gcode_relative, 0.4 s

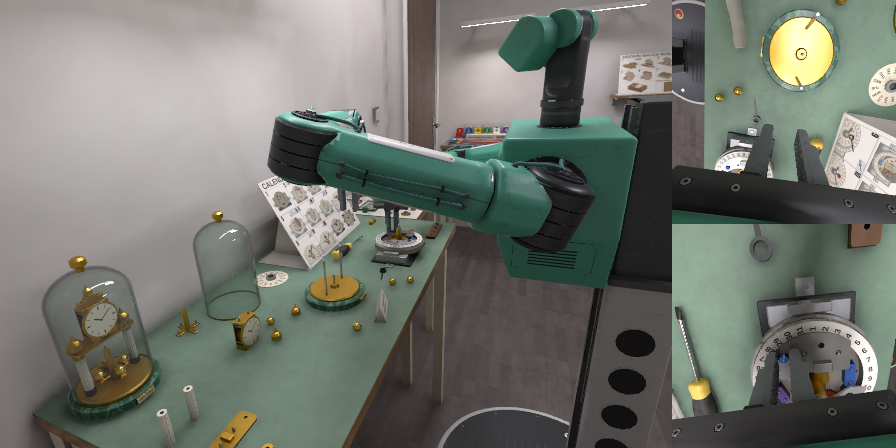R 486 -223 919, 0 0 -100, -100 -8 0, 12. L 516 39 1074, -1 0 -100, 100 1 -1, 24. Base. Camera 108 936 1383, 42 -84 -34, -90 -43 -7

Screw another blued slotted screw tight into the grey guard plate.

T1 G91 G1 X-8.5 Y-15.7 Z39.9 A0.1 B0.1 C2.4 S12.4
